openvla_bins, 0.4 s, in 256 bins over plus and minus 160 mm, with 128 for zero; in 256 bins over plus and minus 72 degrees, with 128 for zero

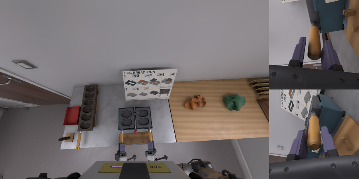R 130 430 720, -5 -93 37, 44 31 84, 30. L -103 441 715, -5 -93 36, -36 36 86, 33. Base. Head 0 69. Camera 915, 0 -36 -93

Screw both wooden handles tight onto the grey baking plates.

128 128 128 131 180 107 0 128 128 128 128 128 128 90 128 128 128 128 128
